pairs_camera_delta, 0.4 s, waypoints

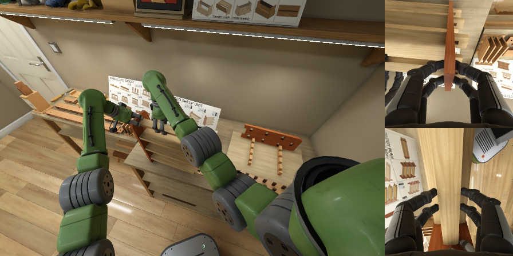R -136 -2 732, 2 69 73, -38 68 -63, 41, tips 19 -28 146, 18 29 147, -18 30 147, -18 -28 146. L -290 -36 755, 28 25 93, -93 -19 33, 9, tips 18 13 145, 18 -12 145, -18 -13 146, -18 12 146. Base. Head -18 48. Camera 1652, 0 -67 -74

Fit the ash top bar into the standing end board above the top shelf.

R: position x=-3 y=+0 z=+4 rotation rx=-0.1 ry=-0.1 rz=+0.1 grip=+13 thumb thumb_x=+0 thumb_y=-8 thumb_z=+0 index index_x=+0 index_y=+7 index_z=+0 middle middle_x=+0 middle_y=+7 middle_z=+0 ring ring_x=+0 ring_y=-10 ring_z=+0 | L: position x=+0 y=+14 z=+16 rotation rx=-1.3 ry=+0.1 rz=-0.1 grip=-9 thumb thumb_x=+1 thumb_y=-26 thumb_z=-14 index index_x=+0 index_y=+38 index_z=-24 middle middle_x=+0 middle_y=+38 middle_z=-25 ring ring_x=+0 ring_y=-38 ring_z=-24 | base forward=+0 left=+0 turn_left=+0.0
